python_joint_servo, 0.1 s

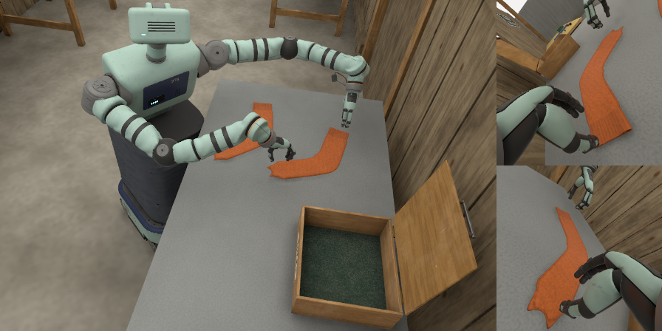R joints 93 7 -43 65 81 -83 26, 585 187 71, 3 5 -100, 46 89 6, 41, tips 13 13 104, 18 66 105, 3 66 105. L joints 62 86 -39 56 152 -88 -40, 583 527 70, 4 -5 -100, -68 73 -6, 41, tips 13 -13 105, 18 -66 105, 3 -67 105. Torso joints 121. Base. Camera 1210 -523 1049, -50 45 -74, 63 78 5
right.servo_j([1.628, 0.124, -0.752, 1.134, 1.407, -1.442, 0.458])
right.gripper.move(0.041)
right.move_thumb(0.013, 0.013, 0.104)
right.move_index(0.018, 0.066, 0.105)
right.move_middle(0.003, 0.066, 0.105)
left.servo_j([1.086, 1.508, -0.686, 0.972, 2.649, -1.541, -0.701])
left.gripper.move(0.041)
left.move_thumb(0.013, -0.013, 0.105)
left.move_index(0.018, -0.066, 0.105)
left.move_middle(0.003, -0.067, 0.105)
torso.move(0.121)
base.move(0.000, 0.000, 0.000)

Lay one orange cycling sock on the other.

right.servo_j([1.581, 0.129, -0.770, 1.164, 1.372, -1.415, 0.454])
right.move_thumb(0.013, 0.014, 0.105)
right.move_index(0.018, 0.066, 0.106)
left.servo_j([1.007, 1.503, -0.649, 1.016, 2.629, -1.479, -0.730])
left.move_index(0.018, -0.066, 0.106)
left.move_middle(0.004, -0.067, 0.105)
